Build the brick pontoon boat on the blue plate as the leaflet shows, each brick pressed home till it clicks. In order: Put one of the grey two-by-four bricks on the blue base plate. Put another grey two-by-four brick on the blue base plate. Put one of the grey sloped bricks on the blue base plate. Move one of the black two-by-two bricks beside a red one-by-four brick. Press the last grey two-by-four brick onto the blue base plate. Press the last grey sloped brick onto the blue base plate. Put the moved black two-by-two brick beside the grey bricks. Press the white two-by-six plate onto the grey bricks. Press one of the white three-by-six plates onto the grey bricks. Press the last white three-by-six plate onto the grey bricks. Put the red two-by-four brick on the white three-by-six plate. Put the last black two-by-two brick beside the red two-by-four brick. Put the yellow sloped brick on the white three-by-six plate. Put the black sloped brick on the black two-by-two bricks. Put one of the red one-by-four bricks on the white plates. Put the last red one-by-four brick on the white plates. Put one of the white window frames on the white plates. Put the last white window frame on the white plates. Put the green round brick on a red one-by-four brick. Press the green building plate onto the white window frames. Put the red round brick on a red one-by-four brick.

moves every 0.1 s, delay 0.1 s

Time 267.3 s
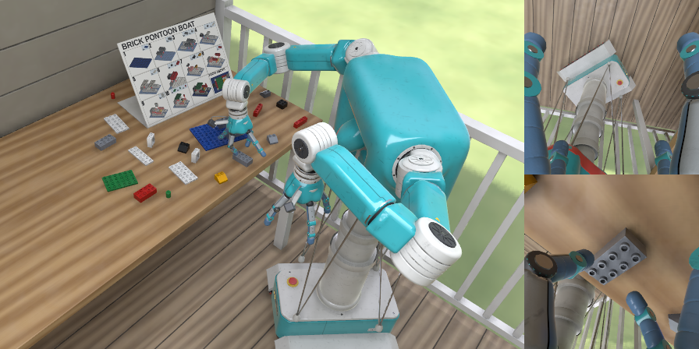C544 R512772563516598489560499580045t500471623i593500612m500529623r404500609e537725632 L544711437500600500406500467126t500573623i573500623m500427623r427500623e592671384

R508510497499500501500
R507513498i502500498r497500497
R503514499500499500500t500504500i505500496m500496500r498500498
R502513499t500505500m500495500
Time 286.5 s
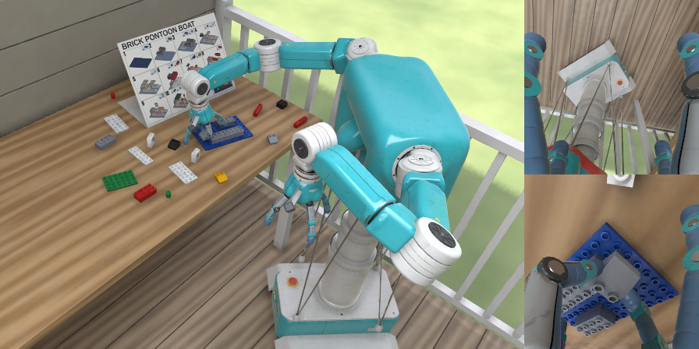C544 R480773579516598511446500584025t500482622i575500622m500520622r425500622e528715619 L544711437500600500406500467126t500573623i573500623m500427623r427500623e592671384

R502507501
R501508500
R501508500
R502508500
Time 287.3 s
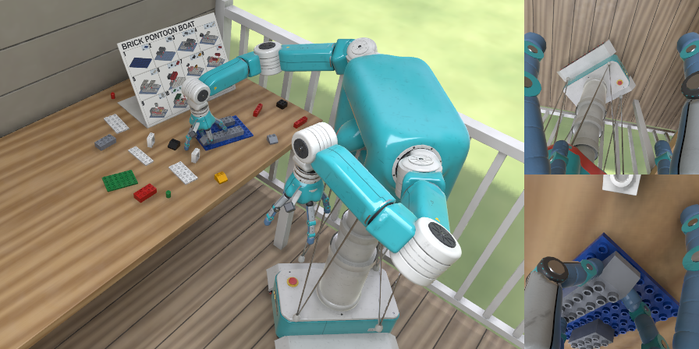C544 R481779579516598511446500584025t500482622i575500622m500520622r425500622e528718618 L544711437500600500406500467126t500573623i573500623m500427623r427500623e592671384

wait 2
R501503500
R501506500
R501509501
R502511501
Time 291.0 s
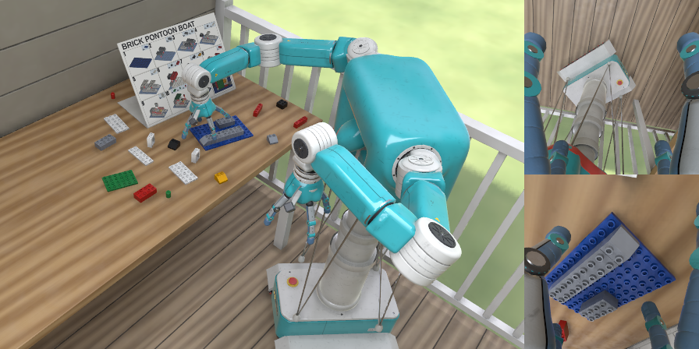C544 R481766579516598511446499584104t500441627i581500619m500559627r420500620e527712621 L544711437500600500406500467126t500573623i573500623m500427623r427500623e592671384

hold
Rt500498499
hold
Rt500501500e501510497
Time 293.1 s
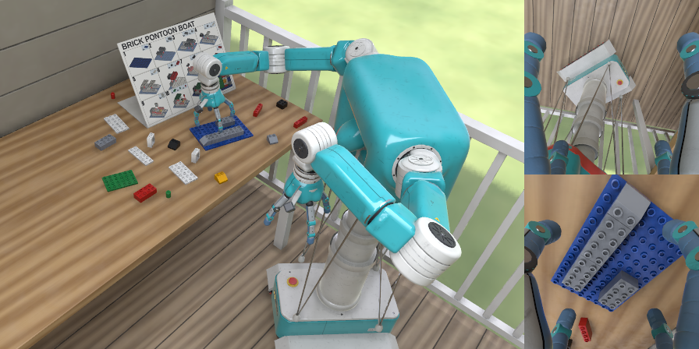C544 R489763590514599504465501594104t500441623i559500624m500559623r441500623e537724633 L544711437500600500406500467126t500573623i573500623m500427623r427500623e592671384

R531487541498516503500t500505500i488500500m500487500r512500500e535484547
R531487540498516503500t500506500i489500500m500488500r511500500
R532488541498516503500t500508500i489500500m500495500r510500500
R532489540498516503500t500509500i495500500m500495500r505500500
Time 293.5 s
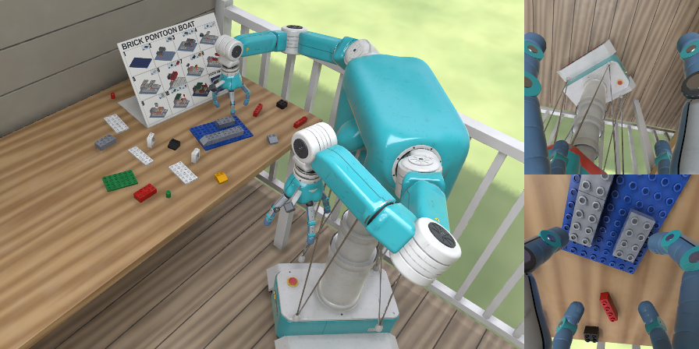C544 R504757610508600498492503600081t500449623i544500623m500543623r456500623e557714658 L544711437500600500406500467126t500573623i573500623m500427623r427500623e592671384

R532489540498516503500t500509500i496500500r504500500
R532490540499516503500t500508500m500497500
R528492534500514503500t500505499i488500498m500488498r512500498
R524494527500511502500t500503500i499500500m500499500r501500500
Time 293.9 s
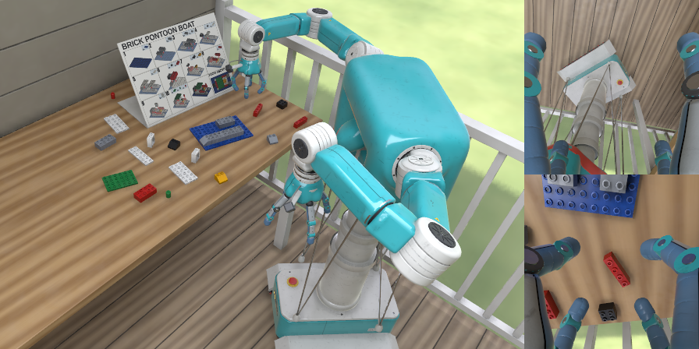C544 R515754625503600494513505599068t500458623i540500623m500540623r460500623e574704668 L544711437500600500406500467126t500573623i573500623m500427623r427500623e592671384

R521494524500510502500i501500500e533462507
R518495521500509502500e528466503
R515497517500507501500e524477502
R514498514500505501500e521492502
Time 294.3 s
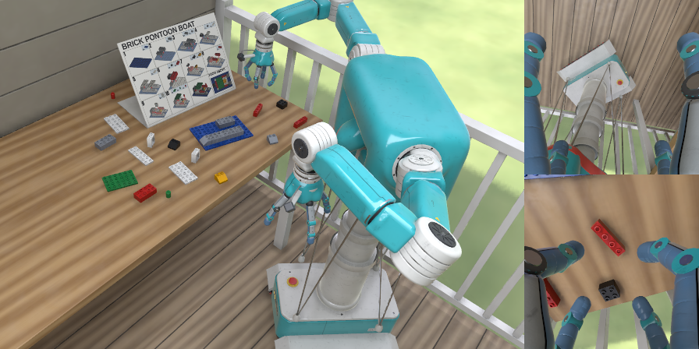C544 R524751636498600494529506596063t500461623i538500623m500538623r462500623e589688672 L544711437500600500406500467126t500573623i573500623m500427623r427500623e592671384

R513497514500505501500e521509504
R514497515500506501500e522521505
R518497519500508502500e530530505
R527497528500512502500
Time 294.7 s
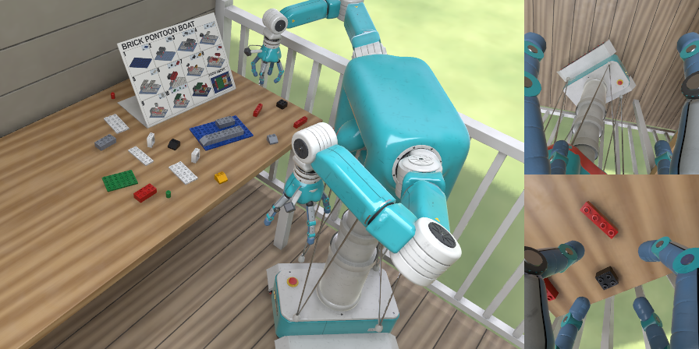C544 R530751642496600494537507593064t500461623i538500623m500539623r461500623e598691674 L544711437500600500406500467126t500573623i573500623m500427623r427500623e592671384

R533496535501515503500
R534496536501517503500
R529496530502517503500
R521497522502516503500
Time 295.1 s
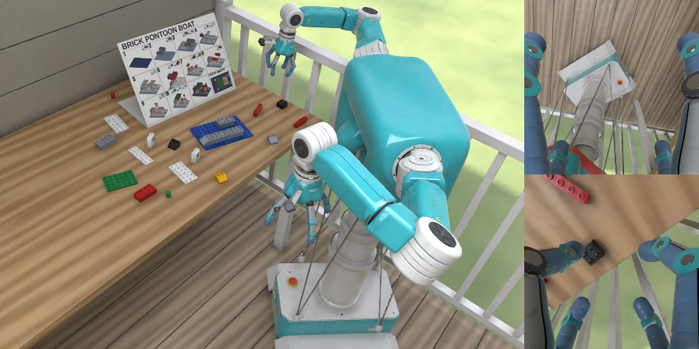C544 R544749657489599496558509581064t500461623i538500623m500539623r461500623e622707672 L544711437500600500406500467126t500573623i573500623m500427623r427500623e592671384

R513498514501513503500
R507499506
R502499501
R500499500501500499500
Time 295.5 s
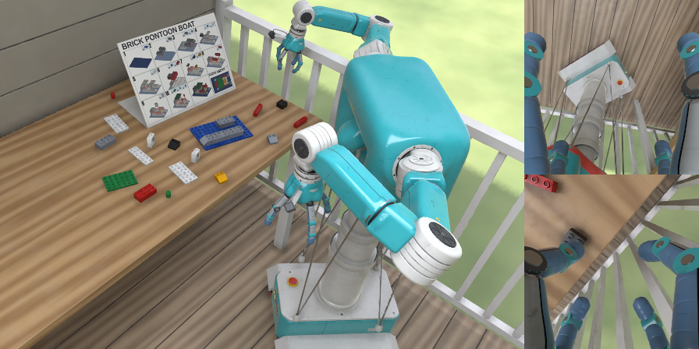C544 R549749662485599499569511572064t500461623i538500623m500539623r461500623e627710671 L544711437500600500406500467126t500573623i573500623m500427623r427500623e592671384

hold
R500499500500500500500
hold
hold
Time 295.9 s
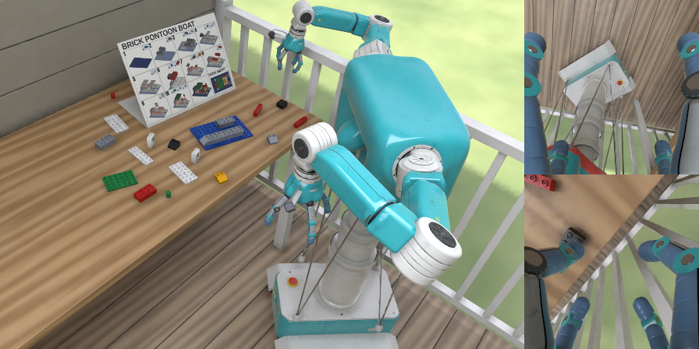C544 R549749662486599500569510572064t500461623i538500623m500539623r461500623e627709671 L544711437500600500406500467126t500573623i573500623m500427623r427500623e592671384

R499499499
hold
hold
hold
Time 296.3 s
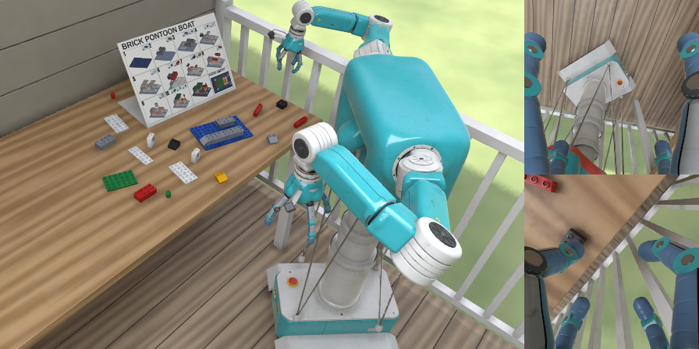C544 R548749662486599500569510572064t500461623i538500623m500539623r461500623e626709671 L544711437500600500406500467126t500573623i573500623m500427623r427500623e592671384

R498494492500500499500
R494488483500500498500
R490482473500500498500
R489478466500500498500
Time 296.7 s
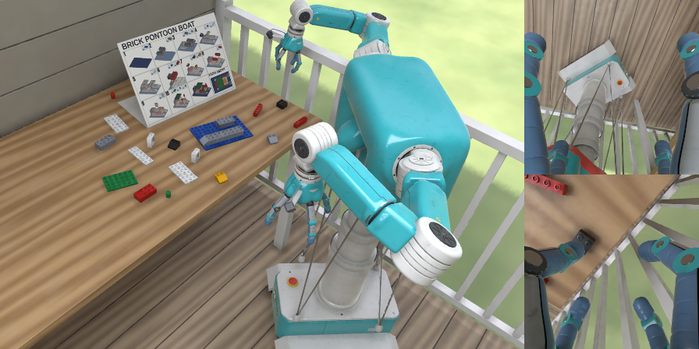C544 R547746657488599500569508572064t500461623i538500623m500539623r461500623e623707672 L544711437500600500406500467126t500573623i573500623m500427623r427500623e592671384

R488475461500500498500
R487474459500500498500e466469504
R486473459500500498500e464463501
R486473459499500498500e463458496
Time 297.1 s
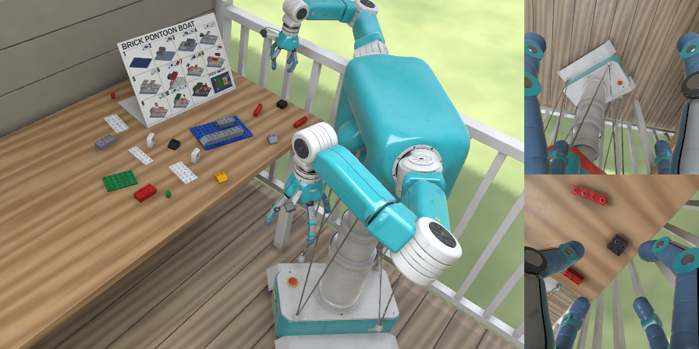C544 R541736640491600501569506572064t500461623i538500623m500539623r461500623e610697674 L544711437500600500406500467126t500573623i573500623m500427623r427500623e592671384

R486473459499500498500
R487474459499500498500
R487474459499500498500
R487473459499500498500
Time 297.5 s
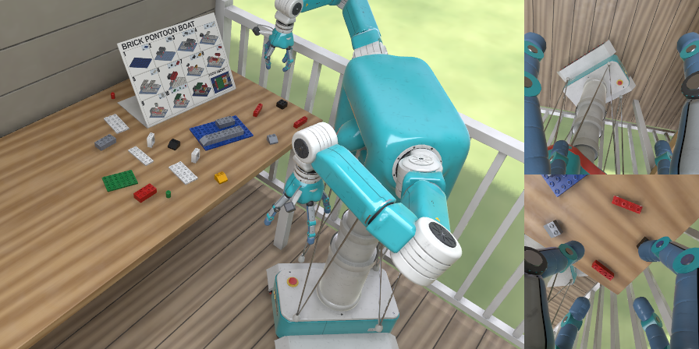C544 R535725622495600500569503572064t500461623i538500623m500539623r461500623e594678671 L544711437500600500406500467126t500573623i573500623m500427623r427500623e592671384

R487474460500500498500
R488475462500500498500
R490479468499500498500
R492484476499500498500
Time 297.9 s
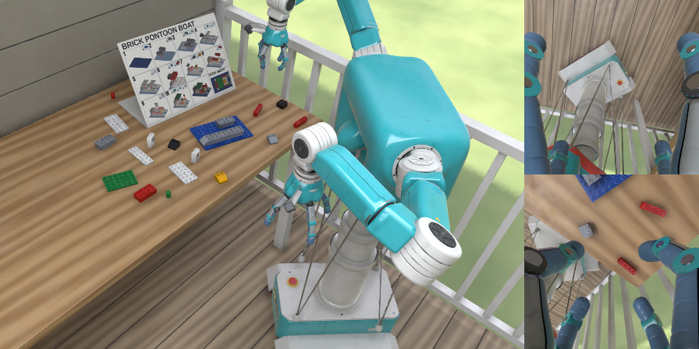C544 R530714605498600501570501572064t500461623i538500623m500539623r461500623e582657658 L544711437500600500406500467126t500573623i573500623m500427623r427500623e592671384

R496491487
hold
hold
hold
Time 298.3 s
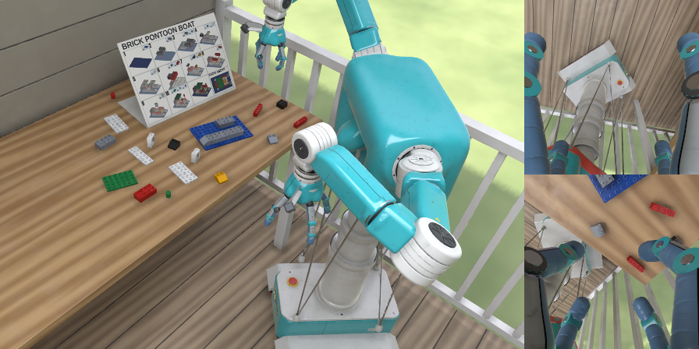C544 R528711601500600500570500572064t500461623i538500623m500539623r461500623e578651652 L544711437500600500406500467126t500573623i573500623m500427623r427500623e592671384

hold
hold
R501498501
hold
hold
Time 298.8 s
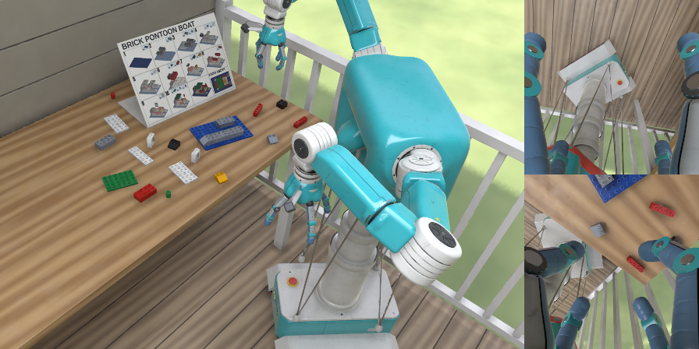C544 R528711601500600500570500572064t500461623i538500623m500539623r461500623e579651652 L544711437500600500406500467126t500573623i573500623m500427623r427500623e592671384

hold
B503500500
B513500500
B526500500
B539500500
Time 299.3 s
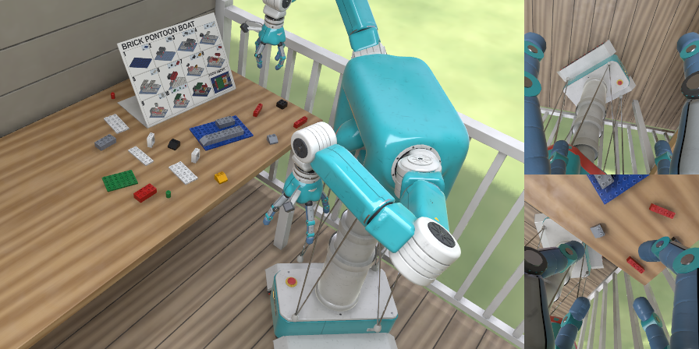C544 R525711601499600500570500572064t500461623i538500623m500539623r461500623e573651652 L541710437500600500406500467126t500573623i573500623m500427623r427500623e586671384

B549500500
B556500500
B559500499
B560500499
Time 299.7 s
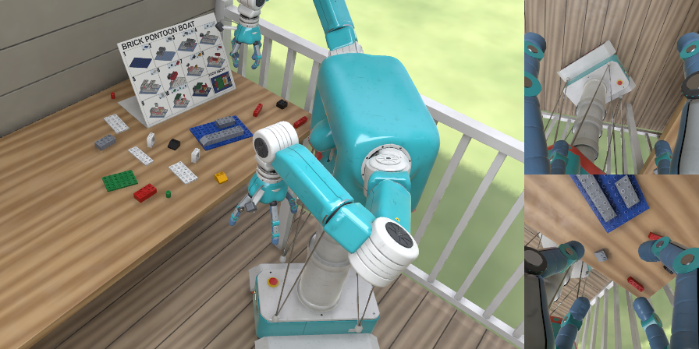C544 R502711598500600500570500572064t500461623i538500623m500539623r461500623e550651650 L518711434500600500406500467126t500573623i573500623m500427623r427500623e563671381

B557500499
B550500499
B539500499
B526500499
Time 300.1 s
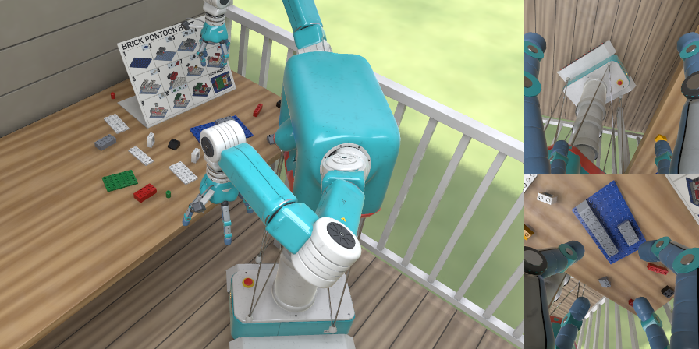C544 R481711596500600500570500572064t500461623i538500623m500539623r461500623e532651648 L497711432500600500406500467126t500573623i573500623m500427623r427500623e546671380

B513500500
hold
hold
hold
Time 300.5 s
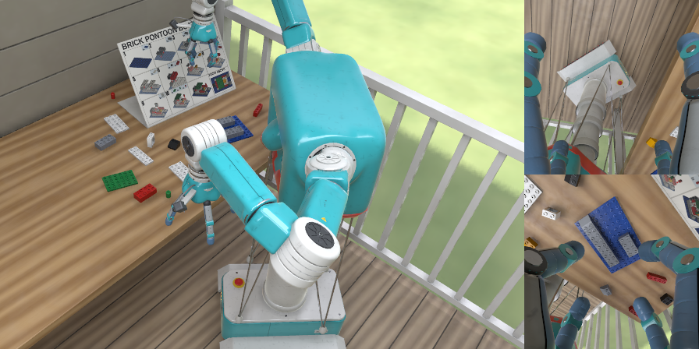C544 R475711596500600500570500572064t500461623i538500623m500539623r461500623e525651647 L491711432500600500406500467126t500573623i573500623m500427623r427500623e539671379

hold
hold
hold
R505501508500500501500
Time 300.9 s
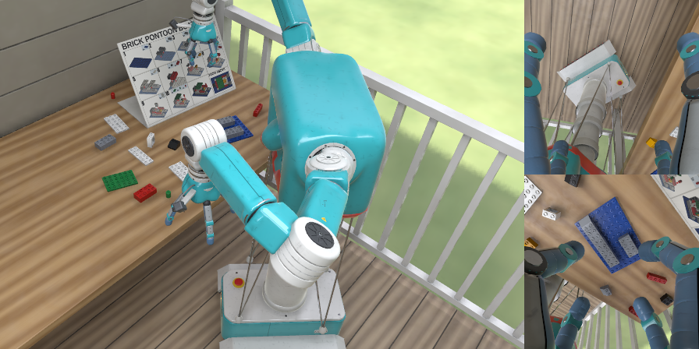C544 R475711596500600500570500572064t500461623i538500623m500539623r461500623e525651647 L490711432500600500406500467126t500573623i573500623m500427623r427500623e539671379

R508504516500500503500
R512507525500500504500
R515508530500501505500
R517510536500501506500
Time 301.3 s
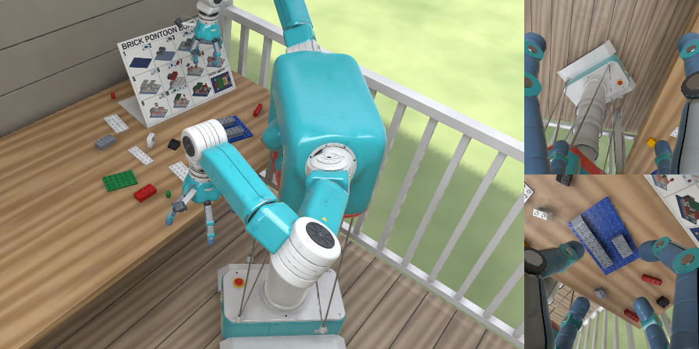C544 R478713602496600500570503572064t500461623i538500623m500539623r461500623e530657654 L491711432500600500406500467126t500573623i573500623m500427623r427500623e539671379

R518512541500500506500
R519514543500500506500e532568525
R519514543501501506500e535564516
R518515544501501505500e538556508
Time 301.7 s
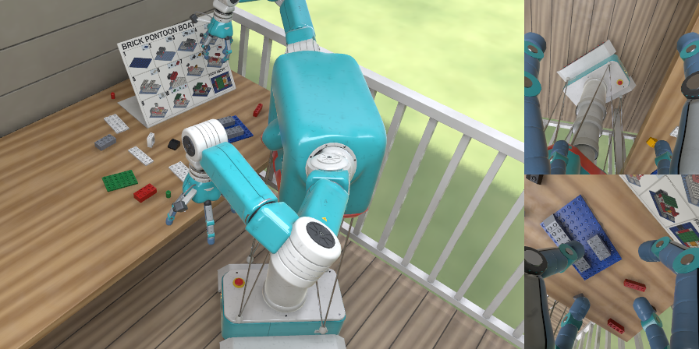C544 R485718619487599499569510571064t500461623i538500623m500539623r461500623e543683667 L491711432500600500406500467126t500573623i573500623m500427623r427500623e539671379

R517515544501501505500e545540502
R517515544501501505500e551523497
R517515544501501505500e550518493
R517515544501501505500e544523490
